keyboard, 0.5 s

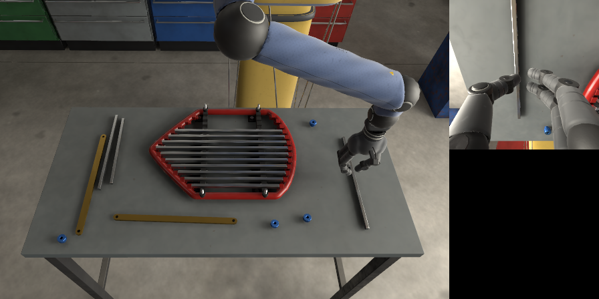R 439 961 628, 1 100 1, -100 0 7, 12, tips 0 -18 177, 15 16 178, -15 16 178. Base. Camera 1881, 1 81 59, 100 -1 0

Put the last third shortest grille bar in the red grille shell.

> d15 f14 s7 q3
